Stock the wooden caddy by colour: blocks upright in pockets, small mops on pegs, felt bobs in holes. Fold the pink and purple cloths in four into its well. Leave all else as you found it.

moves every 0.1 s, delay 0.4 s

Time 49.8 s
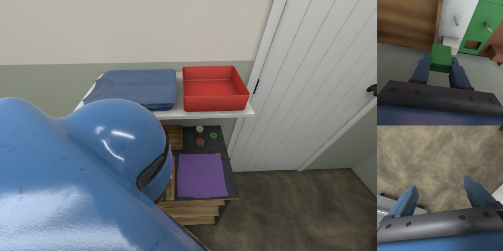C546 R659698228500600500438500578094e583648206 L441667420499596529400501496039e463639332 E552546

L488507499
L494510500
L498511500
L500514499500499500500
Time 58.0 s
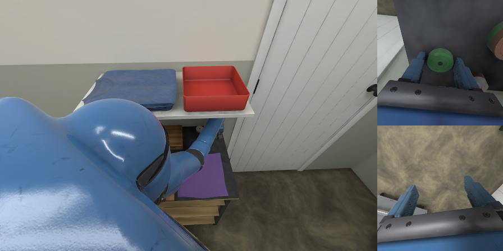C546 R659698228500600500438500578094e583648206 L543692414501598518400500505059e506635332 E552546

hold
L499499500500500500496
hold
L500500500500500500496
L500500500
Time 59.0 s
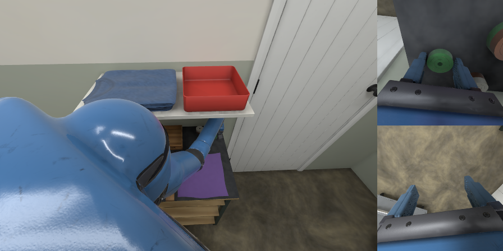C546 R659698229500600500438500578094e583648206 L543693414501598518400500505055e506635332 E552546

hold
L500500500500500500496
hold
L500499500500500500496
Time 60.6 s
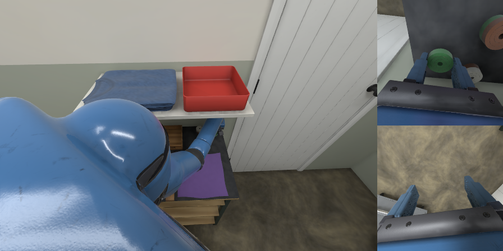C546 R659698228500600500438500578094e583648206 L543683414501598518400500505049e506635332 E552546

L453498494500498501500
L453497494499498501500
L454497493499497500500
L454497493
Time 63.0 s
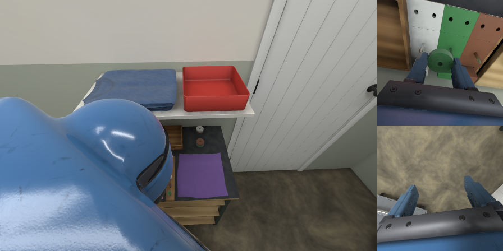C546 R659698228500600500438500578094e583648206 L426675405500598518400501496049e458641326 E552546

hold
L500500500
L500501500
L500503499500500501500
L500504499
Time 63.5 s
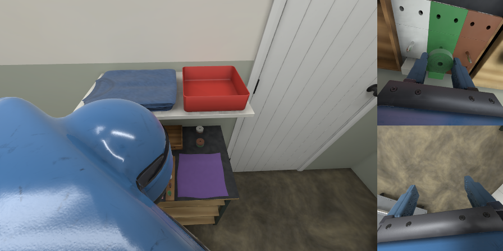C546 R659698228500600500438500578094e583648206 L422676405500598518400500495049e456640326 E552546

L500504500
L500504500
L500505500
L500505500
L500504500
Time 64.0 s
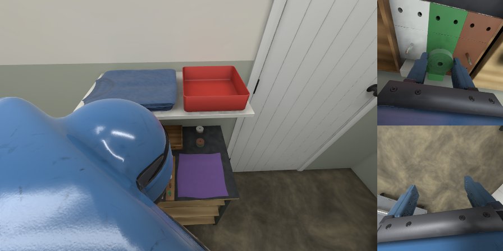C546 R659698228500600500438500578094e583648206 L422677405499598518400500495049e456641325 E552546

L500504500
L500506500
L500508500
L500509500
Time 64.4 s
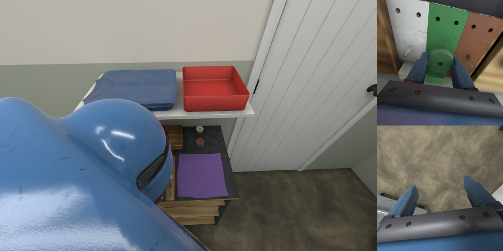C546 R659698228500600500438500578094e583648206 L422680405499598518400500495049e457641325 E552546

L500509500
L500508499
L500507499
L500506500
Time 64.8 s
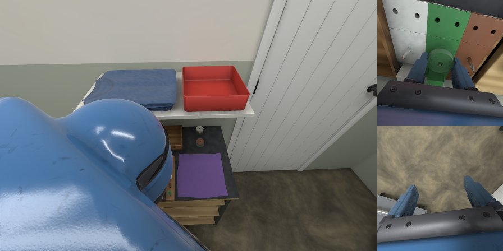C546 R659698228500600500438500578094e583648206 L422683405499598518400500495049e457642325 E552546

hold
L500501500
hold
hold
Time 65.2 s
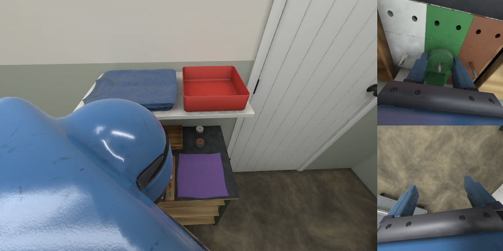C546 R659698228500600500438500578094e583648206 L422686405499598518400500495049e457642324 E552546

L500500500500500500514
L500500500500500500508
hold
hold
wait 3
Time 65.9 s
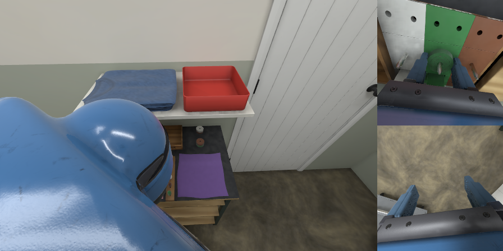C546 R659698229500600500438500578094e583648206 L422687405499598518400500495049e457642324 E552546

hold
L500490500
L500481500
L500478500
L501480499
L506482500
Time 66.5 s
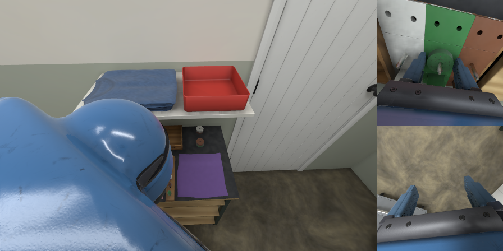C546 R659698228500600500438500578094e583648206 L422687405499598518400500495057e457642324 E552546

L513486502
L525492504
L536497506
L543499508500501500500
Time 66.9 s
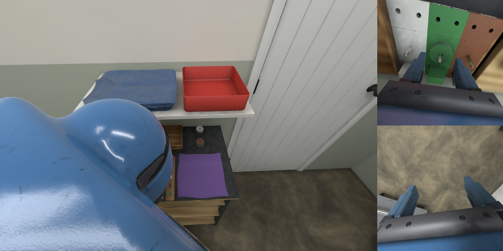C546 R659698228500600500438500578094e583648206 L422679405499598518400499495057e457641325 E552546

L547501509500501500503
L548501509500501499500
L549501509
L549501509500501499500
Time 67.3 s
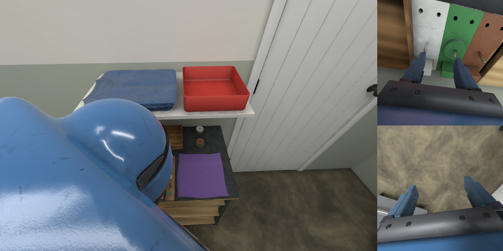C546 R660698228500600500438500578094e583648206 L432675407499598518400499495057e461642326 E552546

L549501509500502500500
L549500509
L549500509
L549501510500501499500
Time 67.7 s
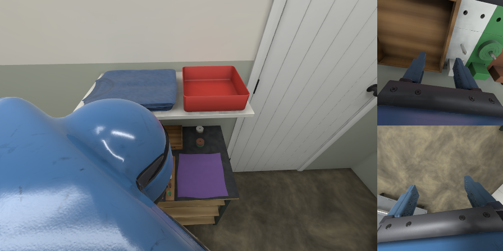C546 R659698228500600500438500578094e583648206 L453675411499598518400500497059e469643326 E552546

L549502511
L548504510500501499503
L548505510
L547506511
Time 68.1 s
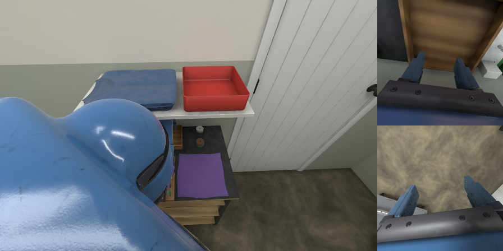C546 R659698228500600500438500578094e583648206 L475675415499598518400499498060e477642328 E552546

L547506512
L544506511
L539505510
L530504507
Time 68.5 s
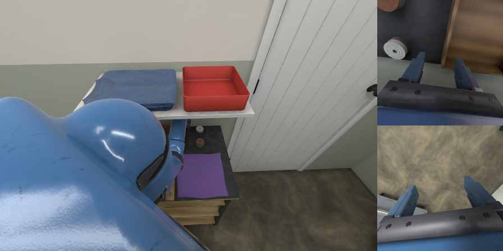C546 R659698228500600500438500578094e583648206 L496677420500598518400500500060e486639333 E552546

L521503505
L510501502
L503499501
hold
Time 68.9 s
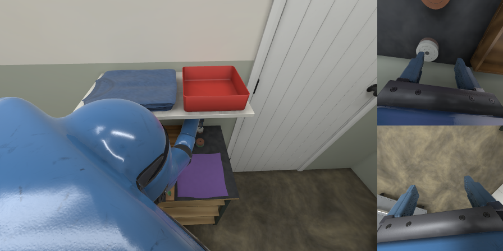C546 R659698228500600500438500578094e583648206 L516680425500598517400500500063e495634338 E552546

hold
L499502500
L500504500
L500506500
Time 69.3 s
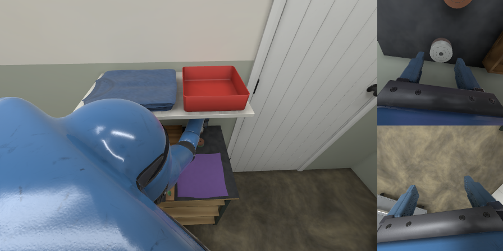C546 R659698228500600500438500578094e583648206 L521681426500598518400500500063e497631340 E552546

L500508500
L499510499
L499510499500500501500
L499509500
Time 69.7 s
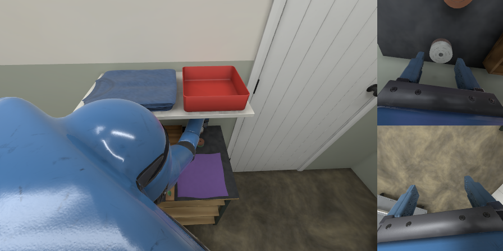C546 R659698228500600500438500578094e583648206 L521682426501598518400501500063e497632340 E552546

L500508500
L500506500
L500505500
hold
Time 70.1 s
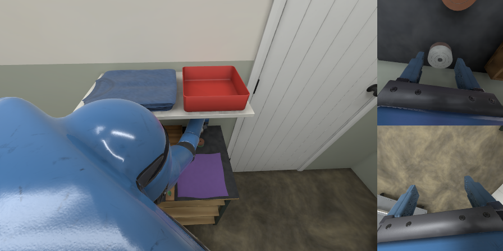C546 R659698228500600500438500578094e583648206 L521687426500598518400500500063e497632339 E552546

hold
hold
L500500500500501500496
hold
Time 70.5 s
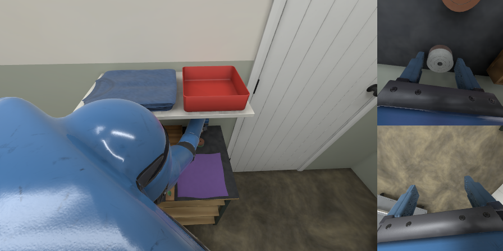C546 R659698228500600500438500578094e583648206 L521689426500598518400500500063e497632339 E552546

L500499500500500500496
L500499500500500500496
hold
L500500500500500500496
L499500500500500500496
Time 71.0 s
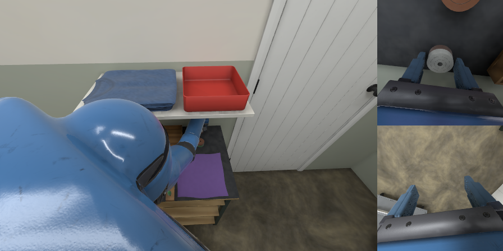C546 R659698228500600500438500578094e583648206 L521689426500598518400500501059e497632339 E552546

L499500499500500500496
L500500499
L500499500500500500496
L500499500
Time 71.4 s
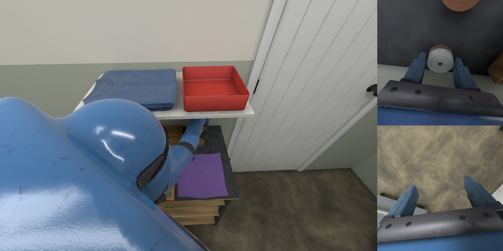C546 R659698228500600500438500578094e583648206 L521689426500598518400500501055e497632339 E552546

L500500500500500500496
L500500500
L500499500500500500496
hold
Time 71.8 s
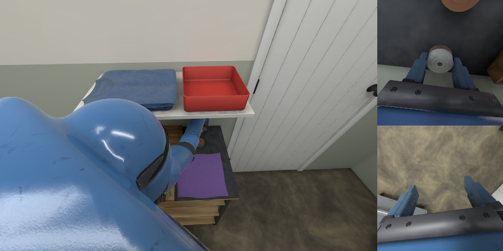C546 R659698228500600500438500578094e583648206 L521689426500598518400500501051e497632339 E552546

L500500500500500500496
hold
L500500500500500500496
L500500500500500500505
hold
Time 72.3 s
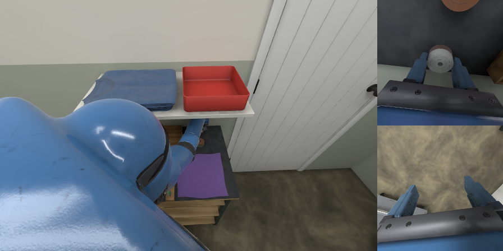C546 R659698228500600500438500578094e583648206 L521689426500598518400500501049e497632339 E552546

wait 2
L500493500
L499486499
L497480498
L492477496500502500500
L481481490500507500500
L469488484500512500500
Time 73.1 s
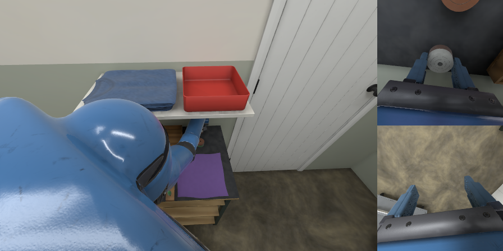C546 R659698229500600500438500578094e583648206 L521688426500598518400500501049e497632339 E552546

L462494482500514500500
L461496481500515500500
L461496480500515500500
L461496480500515500500
